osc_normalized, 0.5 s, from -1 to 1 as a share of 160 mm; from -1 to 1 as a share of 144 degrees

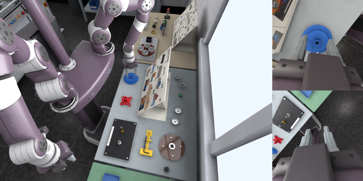R 229 -403 1125, 1 0 -100, -45 -89 0, 33. L 197 252 883, 10 -17 -98, -87 -50 0, 52. Base. Camera 520 -375 1737, -23 50 -84, 93 38 -3

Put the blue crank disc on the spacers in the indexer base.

[-0.001, -0.003, -0.001, 0.000, 0.000, 0.000, 0.31, -0.052, 0.067, -0.024, -0.006, -0.003, -0.001, -0.11, 0.000, 0.000, 0.000]
